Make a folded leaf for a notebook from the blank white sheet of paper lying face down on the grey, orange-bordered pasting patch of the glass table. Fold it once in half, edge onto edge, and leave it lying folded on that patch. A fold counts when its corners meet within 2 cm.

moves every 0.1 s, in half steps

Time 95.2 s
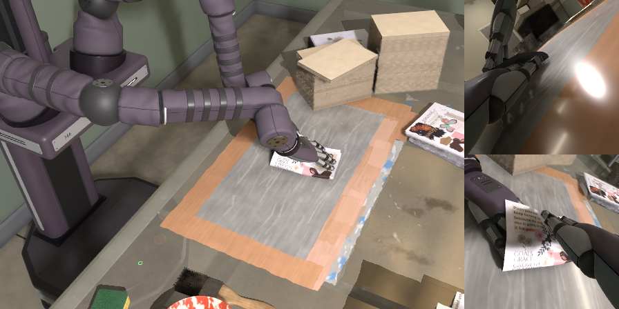C541 R519729498480597510584512553031t561618583i527659610m504671617r482661611l459633600e419654481 L518747525517590461465543583031t561382583i527341610m504329616r482339611l459365598e468624580

R496502504m501501496
R496502509m501503494 Lm502506506l500500499
R496500511m501503493 Ll499497495
R496498511m500500498 Ll499496494
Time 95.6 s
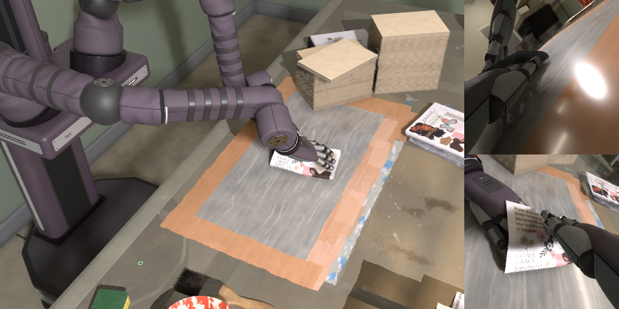C541 R519730499479597509583513554033t561618583i527659610m505674610r482662611l459633600e419654482 L518747525517590461465543583031t561382583i527341610m504329616r481339611l459366599e468624580

R498498510m499498504 Li500506507l499496493
R497500513m499497505 Ll500500498
R498500510m499497505 Ll500501500
Rm500498503 Lm502506507l500501501
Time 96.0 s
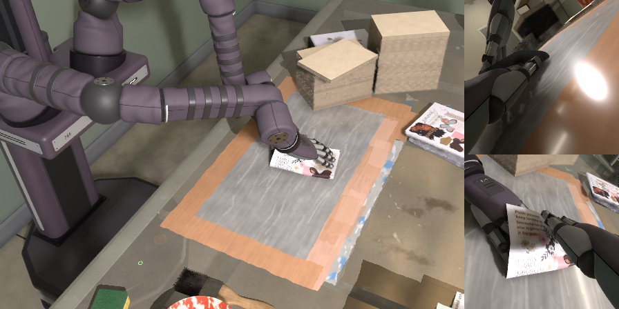C541 R519729501479597509583513554032t561618583i527659610m504671615r482661611l459633600e419654482 L518747525517590461465543583031t561382583i527341610m504329616r481339611l459366599e468624580

Lr500500501l499497496
Rm501499502 Li500506506l499497495
Rm501499502 Ll499497495
Lr501501500l500500498
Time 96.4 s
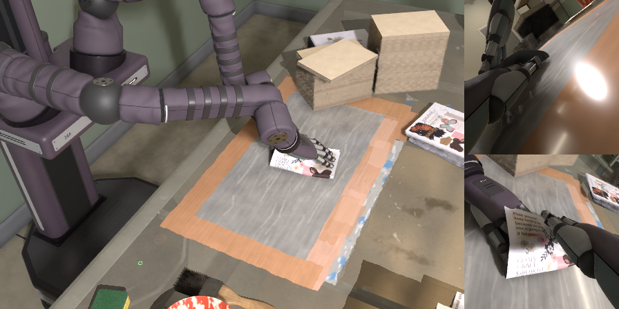C541 R519729501480597509584512554032t561618583i527659610m504671616r482661611l459633600e419654481 L518747525517590461465543583032t561382583i527341610m504329616r481338611l459366599e468624580

Rm501498502 L495508503l500500497
R496502502503498505500 L495500503m503507507r501500499l499499496
R496502500505498506500 L496492504l499496493
L494488505510502502500l500499499
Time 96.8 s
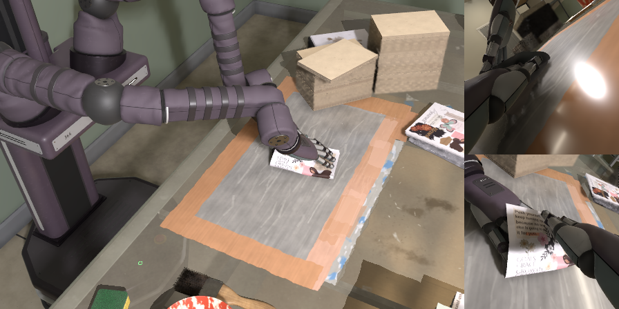C541 R519729501479597511583512554031t561618583i527659609m505671616r482661611l459633600e420655482 L518746525516591462465541584030t561382583i528343612m504331617r482339611l458363594e468623580

R494502501 L493488508l501502503
L490490512i500503503m502504505l500502503
Rm499498503 L486494516i500502502m502503504l500500501
L482496522i500500501m501502502r499500500e492492497
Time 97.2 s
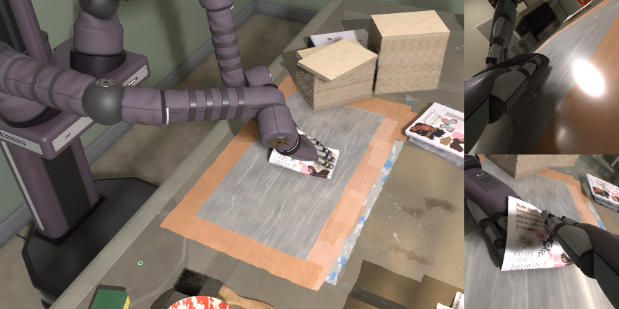C541 R519729501478597512583512554032t561618583i527659609m505671616r482661611l459633600e420655483 L517745527516592464465539585028t561382583i527345614m505332620r482339611l459365597e467620581

R496502502 L478498527i500499499m501501501l500499499e493492499
L477498530502500499500i501499498m501501501e496492504
L476498532i501499498m501500500r500499500
Rm498497503 L473498536i501498498m500500499
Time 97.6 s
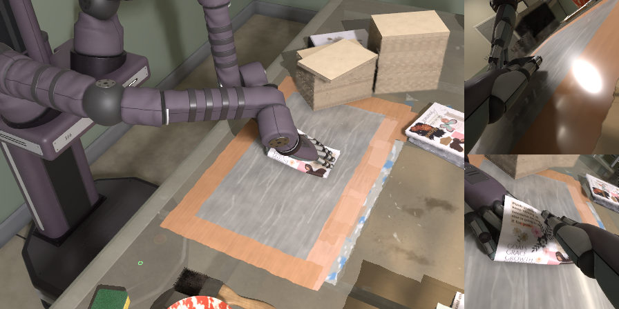C541 R519729501478597512583512555032t561618583i527659609m506671616r482661611l459633600e420656482 L514745532516592464465539585029t561382583i527343612m506332619r481338611l459364596e466618582

L472498538m499499499
Rm497497503 L471498541i500499499m498498498
L471498544i500499499m499498498
L469498545
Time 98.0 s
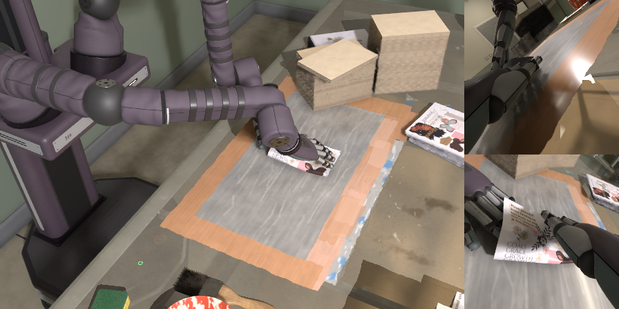C541 R519729501478597512583512555032t561618583i527659609m505671616r482661611l459633600e420656483 L509745539516592465465539585031t561382583i527341610m505330617r481338611l459364596e466616585

L466498548m500499499
L464498549
L463498552
L462498553e502492517
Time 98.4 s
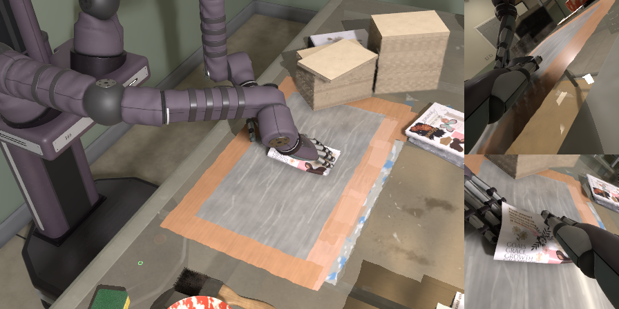C541 R519729501478597512583512555032t561618583i527659609m505671616r482661611l459633600e420656483 L504745546516592465465539585032t561382583i527340610m505329616r481338611l459364596e466615588

L461496555
Rm497497504 L461492555
L461486555
Rm497496504 L464478549
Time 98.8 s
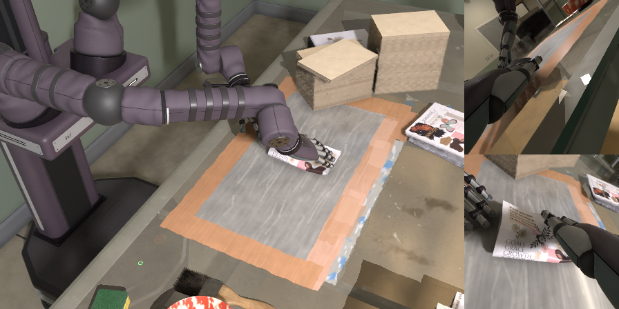C541 R519729501478597512583512555032t561618583i527659609m504672616r482661611l459633600e420656483 L496743556516592465465539585032t561382583i527340610m505329616r481338611l459364596e466613592

L471472539
L480478523
Rm498496504
L496496504
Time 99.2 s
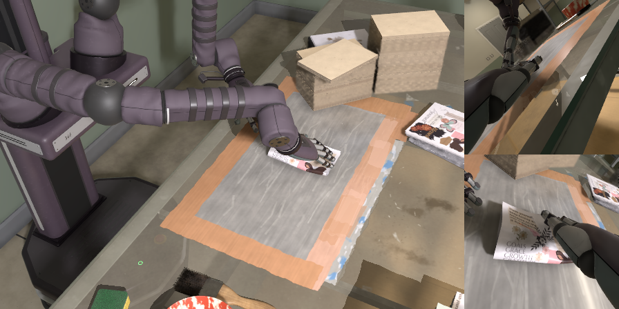C541 R519729501478597512583512555031t561618583i527659609m504671616r482661611l459633600e420656483 L493740560516592465465539585032t561382583i527340610m505329616r481338611l459364596e465609596

hold
hold
R493516499499502489500m499496505
R490532503500504473500
R488544504501506462500
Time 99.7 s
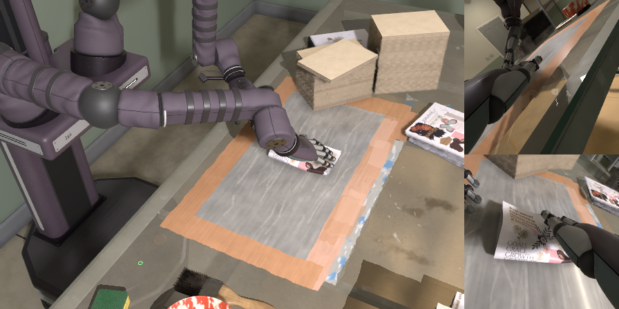C541 R519731501485598512584506554031t561618583i527659609m504671616r482661611l459633600e417655478 L493740561516592465465539585032t561382583i527340610m505329616r481338611l459364596e465609596

R487550506504508458500
R492550506504508455500
R495552507504506455500
R500552504507504456500
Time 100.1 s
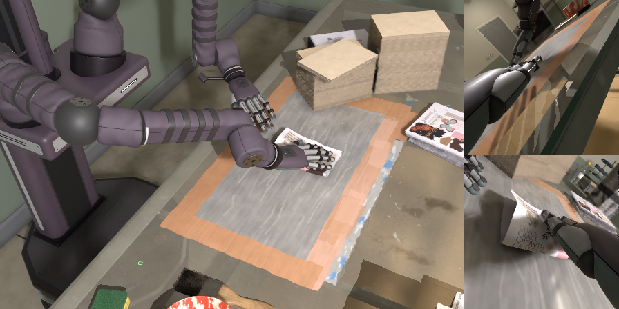C541 R520739502511598515584483551031t561618583i527659609m504671616r482661611l459633600e408656466 L493740561516592465465539585032t561382583i527340610m505329616r481338611l459364596e465609596

R503552505508502458500
R505552506512500461500m499496504
R508548507512500467500
R506534504510502479500m501495505
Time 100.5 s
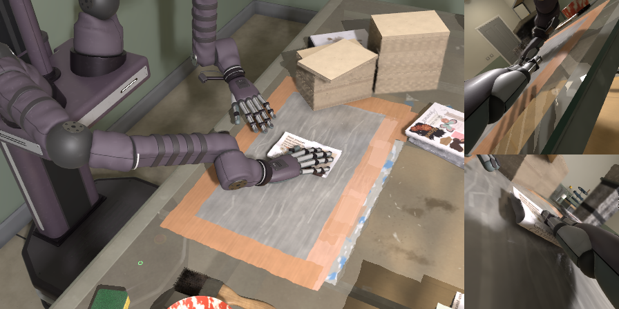C541 R523746504534592521578460549032t561618583i527659609m502671615r482662611l459634599e401669461 L493740561516592465465539585032t561382583i527340610m505329616r481338611l459364596e465609596

R503520501l500503496
Rm502495505l499503495
R496510497l499504495
R496508497499500503500l499504494
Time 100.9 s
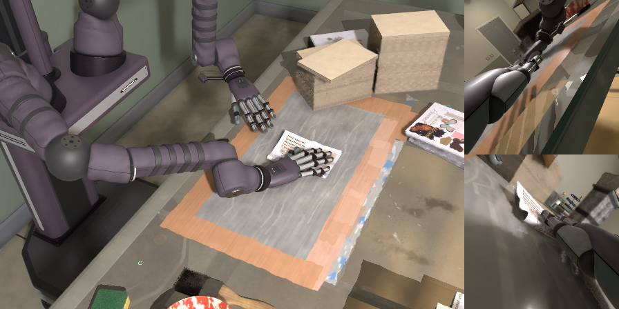C541 R524748504539589523576455547031t561618583i527659609m503671615r482662611l459636597e399675461 L493740561516592465465539585032t561382583i527340610m505329616r481338611l459364596e465609596

Rm502495505l499503495
Rt500500499i499500501m502495506
Rl499501498
R496498500m502495506
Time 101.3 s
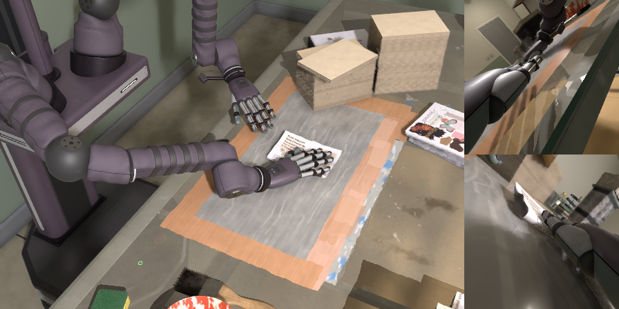C541 R524748504539589523576455547032t560619582i527660609m504671615r482662611l459636597e399676461 L493740561516592465465539585032t561382583i527340610m505329616r481338611l459364596e465609596

R496480500t502499500r499499501
R492456497496500506500i500499501m502495506r499499500l499502496
R487430488493500513500l499503495
R476410479488500517500t500500501m500501499l500502497
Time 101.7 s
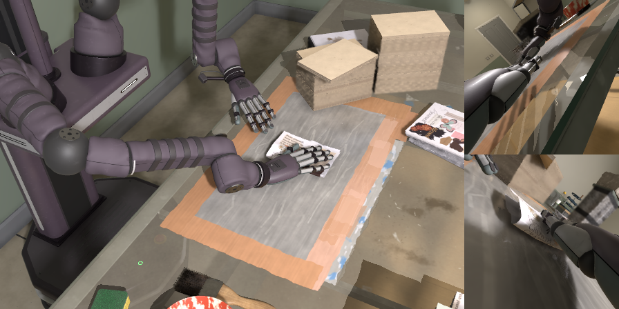C541 R523743503536591522577458547030t562618582i527659611m506666621r481660611l459635598e400667460 L493740560516592465465539585032t561382583i527340610m505329616r481338611l459364596e465609596

R466402468487500520500i500500499m499504496r500501500e494374487
R454404458487500522500m499504495e474388484
R445412449488500521500m499502497
R438422444487500520500t499500500
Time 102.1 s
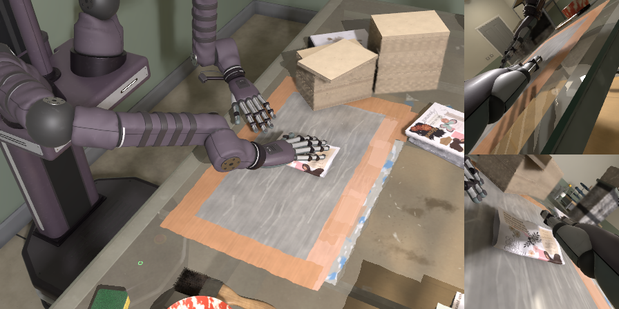C541 R516728496525596515581470550031t562618583i527659610m505670617r481662611l459634599e398646457 L493740561516592465465539585032t561382583i527340610m505329616r481338611l459364596e465609596

R436438440490500516500l499503497
R437452442492500515500
R438466444495500512500l499503496
R450476454496500509500l500501499
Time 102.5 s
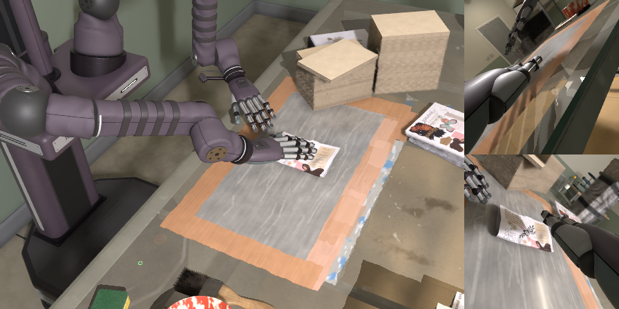C541 R505719486517598510584480551031t561618583i527659610m504671616r481662611l458637595e389637453 L493740561516592465465539585032t561382583i527340610m505329616r481338611l459364596e465609596

R468486471l500499500
Rl500499500
Rl500499501
hold
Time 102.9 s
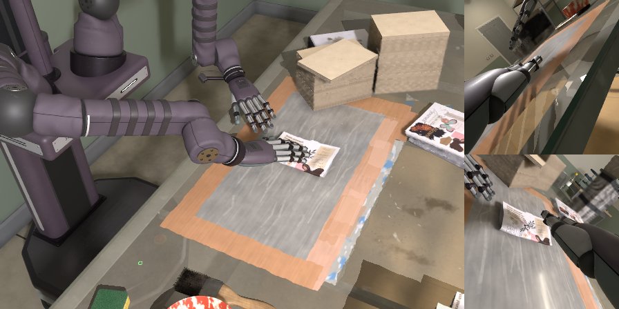C541 R501718482515598509584482551032t561618583i527659610m504671616r481662611l458637595e386636451 L493740560516592465465539585032t561382583i527340610m505329616r481338611l459364596e465609596

hold
R493504508502486499500
R486512516504472496500
R482526522505464493500
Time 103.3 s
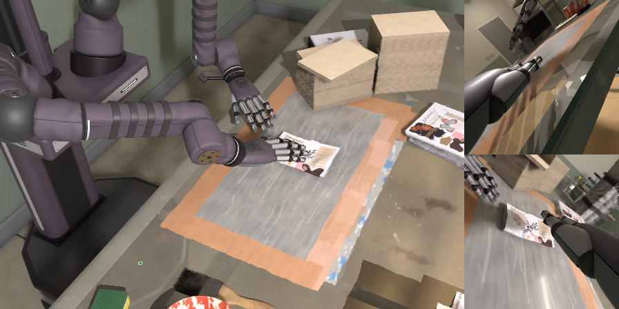C541 R501718484515598511580482557032t561618583i527659610m504671616r481662611l458636596e385640450 L493740561516592465465539585032t561382583i527340610m505329616r481338611l459364596e465609596

R482536527508462489500
R480552537512466487500
R479566544514474484500e487614493
R481576547517484485500e483610497
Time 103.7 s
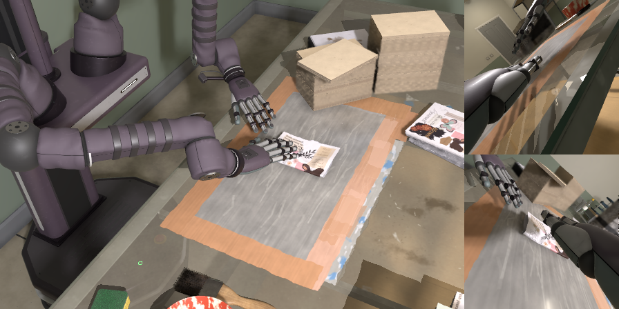C541 R498726489519596519566473570032t561618583i527659610m504671616r481662611l458636596e383657448 L493740560516592465465539585032t561382583i527340610m505329616r481338611l459364596e465609596

R482580545515492486500e480602501
R488574535513498487500
R495564525511500490500
R500552513507500492500
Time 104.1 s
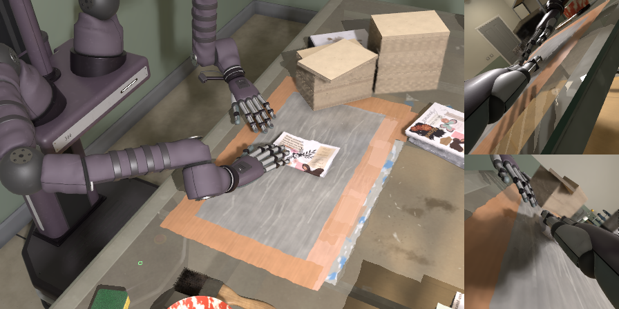C541 R496738496524593527562463570032t561618583i527659610m504671616r481662611l458636596e380672448 L493740560516592465465539585032t561382583i527340610m505329616r481338611l459364596e465609596

R502544508504500496500
R503538505504500496500
R502532504
R501526502504500498500
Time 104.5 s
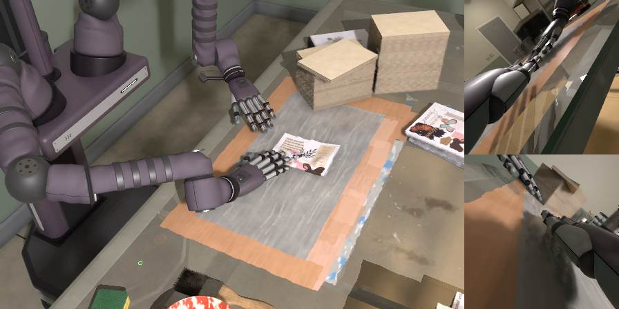C541 R497746497528591531560459568032t561618583i527659610m504671616r481662611l458636596e380679450 L493740560516592465465539585032t561382583i527340610m505329616r481338611l459364596e465609596

R499522503
R498514501502500499500
Ri500500501r500498502
R498506501i500499502m500498503
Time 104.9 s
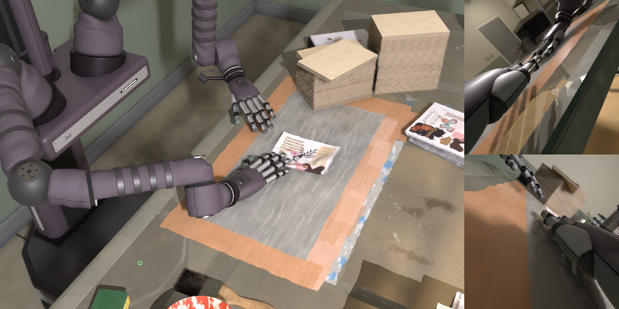C541 R497748497529590533560457567033t561618583i527661608m504672614r481663609l458636596e380683451 L493740560516592465465539585032t561382583i527340610m505329616r481338611l459364596e465609596

Rr501497502
Ri500498503m500497504r501497503
Ri500497503m500496504r501497503
Ri500497503m500496505
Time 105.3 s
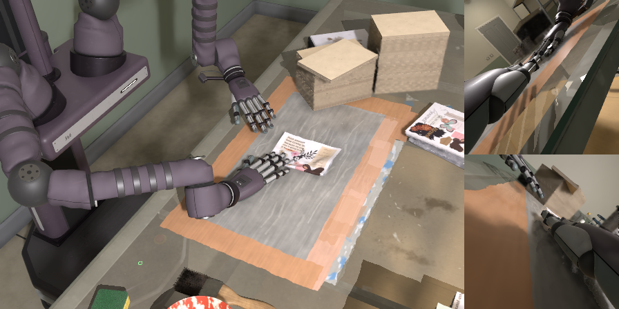C541 R497748498529590533559456567033t561618583i527661609m504672614r482662610l458636596e380683451 L493740560516592465465539585032t561382583i527340610m505329616r481338611l459364596e465609596

Ri500497503r500497503
Rm500496505
R497496499r500497503
R497482499i500497504m500495505
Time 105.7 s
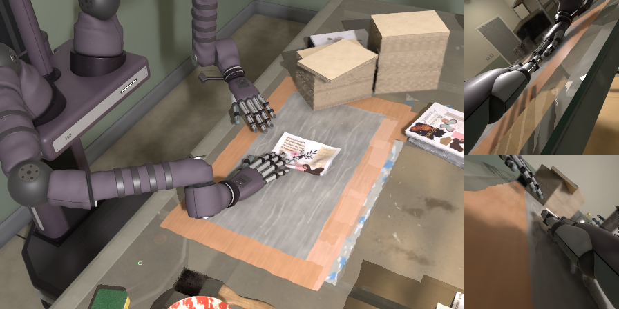C541 R497748498529590533559456567032t561618583i527659610m504671616r482661611l458636596e380683451 L493740560516592465465539585032t561382583i527340610m505329616r481338611l459364596e465609596

R502460495494500505500r500498503
R510438488490500507500
R528434479490500507500i500501498m500501499r500501499
R548448467i500502497m500503497r500502498
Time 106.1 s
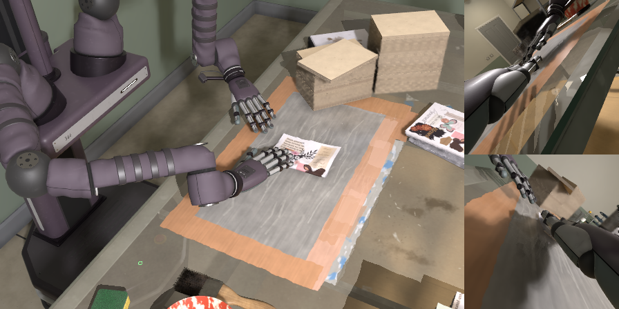C541 R500739495526592529561461569030t561618583i527658612m504668619r482660612l458636597e382675449 L493740560516592465465539585032t561382583i527340610m505329616r481338611l459364596e465609596

R565470456497500504500m500503497
R575484453
R572500457e578522557
R567516464e575530565
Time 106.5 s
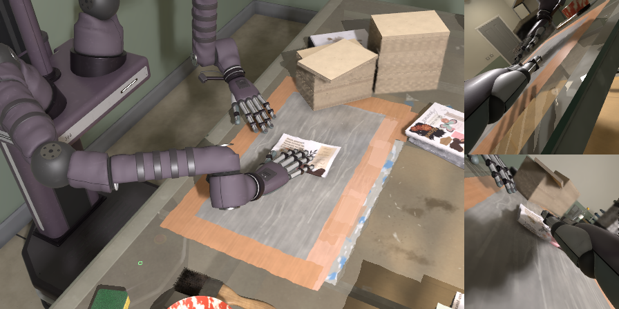C541 R511737488525593529561462569032t561618583i527659610m504671616r482661611l458636597e393675456 L493740560516592465465539585032t561382583i527340610m505329616r481338611l459364596e465609596

R550534475501500497500e564534562
R532544488503500496500
R514544497504500496500
R506538504
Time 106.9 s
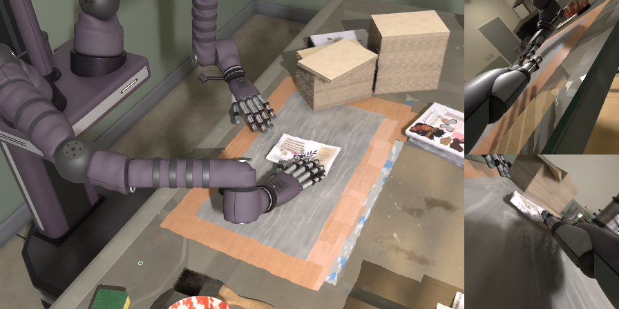C541 R518744485526591531560460569032t561618583i527659610m504671616r482661611l458636597e402680465 L493740561516592465465539585032t561382583i527340610m505329616r481338611l459364596e464609596

R502532504503500496500
R502526504
R499520503501502497500
R498514501
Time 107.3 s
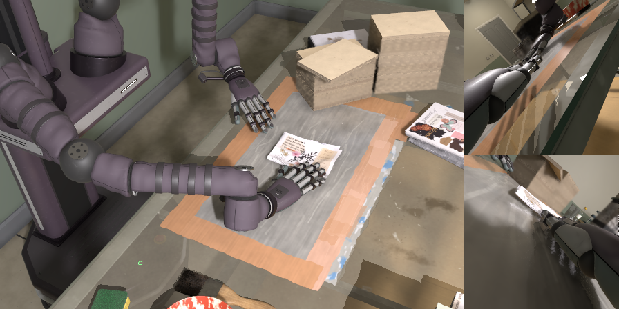C541 R519748486529590532560457568033t561618583i527660608m504672615r482663609l458636597e403683468 L493740561516592465465539585032t561382583i527340610m505329616r481338611l459364596e464609596

hold
Rm500498502r500498502
R497504499499500503500i499498503m500497503
Rr500497503
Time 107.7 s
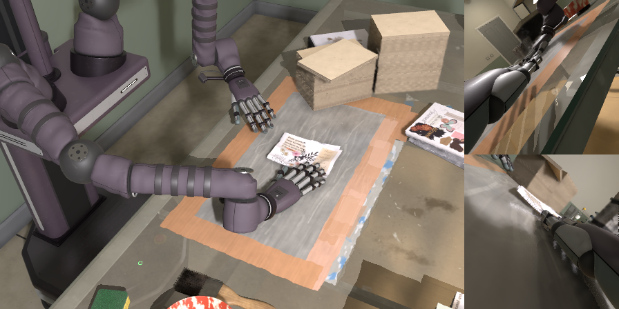C541 R519748486529590533559456568033t561618583i527661608m504672614r482662609l458636597e403684468 L493740561516592465465539585032t561382583i527340610m505329616r481338611l459364596e465609596

Ri499497504m500496504
Rm500496504r500497504
Ri499497504m500496504
R496502500m500496505
R496488500
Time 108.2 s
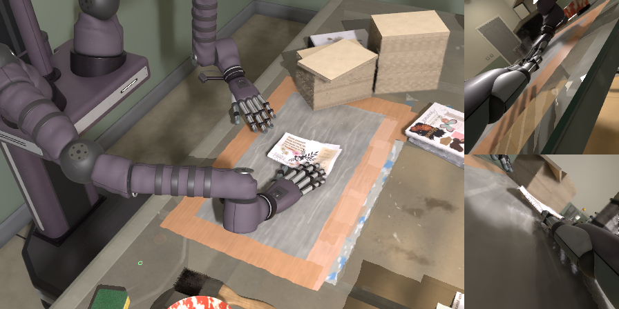C541 R519748486529590533559456567032t561618583i527660609m504671615r482662610l458636597e403684468 L493740561516592465465539585032t561382583i527340610m505329616r481338611l459364596e465609596

R495466498496500504500i499497503
R483436497491504509500
R466408495487510513500i500500499m500500501r500500499
R452390488480514519500i501502498m500502498r500501498e439392423
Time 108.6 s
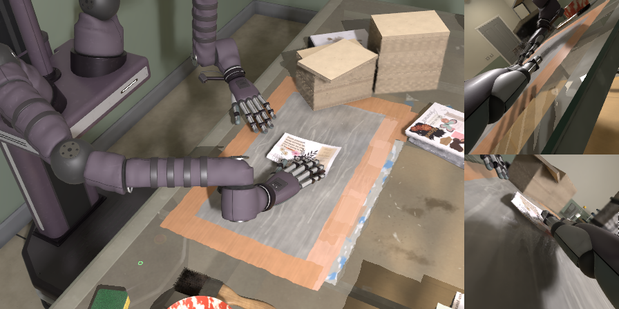C541 R517740485527592529562461568030t561618583i526657612m504668619r482659613l458636597e399677461 L494740560516592465465539585032t561382583i527340610m505329616r481338611l459364596e464609596

R444386481478518522500i501502498m500502497r500502498
R445386471477520525500
R447388462478520527500
R452396453479520526500
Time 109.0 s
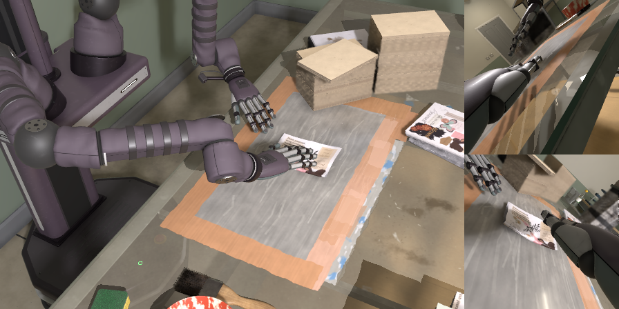C541 R508721480516598514573479564032t561618583i527659610m504670616r482661611l458636597e391654452 L493740561516592465465539585032t561382583i527340610m505329616r481338611l459364596e465609596

R459408449481518525500
R472438462
R486466480
R493488495497502504500
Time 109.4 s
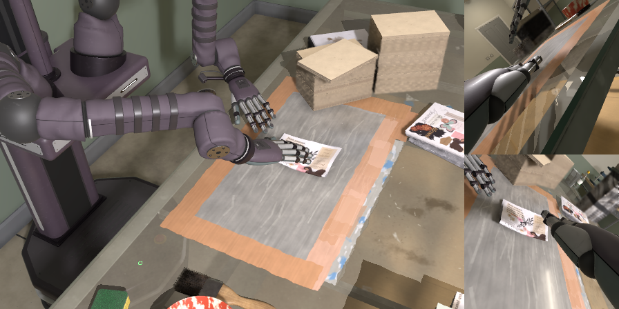C541 R502710473506600505580492560032t561618583i527659610m504670616r482661611l458636597e388640452 L493740561516592465465539585032t561382583i527340610m505329616r481338611l459364596e465609596

hold
hold
hold
R501490488 L495468503
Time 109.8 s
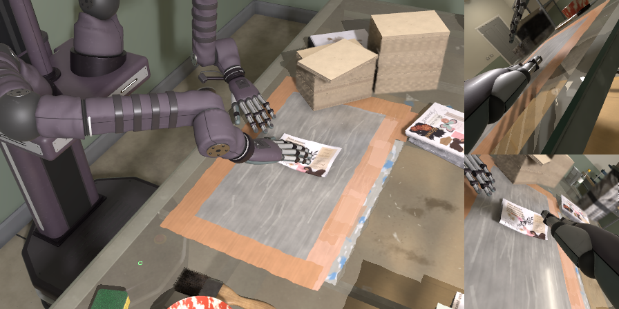C541 R502709472506600504580493559032t561618583i527659610m504670616r482661611l458636597e388639452 L493740560516592465465539585032t561382583i527340610m505329616r481338611l459364596e465609596

R505482475499502503500 L491438504
R507476465497504504500 L483408511e442416531
R506474463497504504500 L476396514e429408542
R506474463497504504500 L469398518e425410551
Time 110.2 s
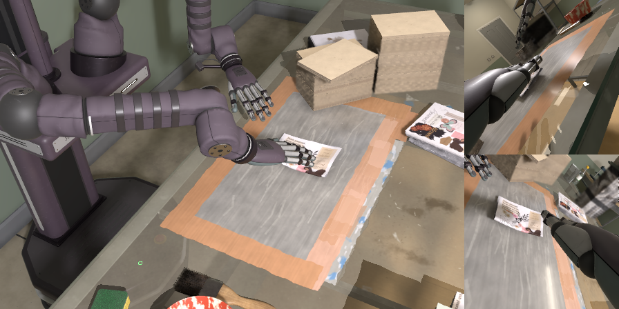C541 R503706467504600503581495558032t561618583i527659610m504670616r482661611l458636597e390639453 L491728562516592465465539585032t561382583i527340610m505329616r481338611l459364596e457597600

R507474465 L467412519e428424554
R505482475498502501500 L476442514e451450540
R502490486498502501500 L487470509e475476521
hold
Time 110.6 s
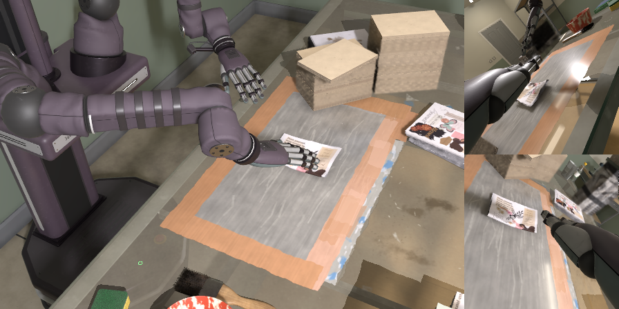C541 R504703463503600502582496557032t561618583i527659610m504670616r482661611l458636597e391639454 L487717564516592465465539585032t561382583i527340610m505329616r481338611l459364596e447587608

hold
hold
hold
hold
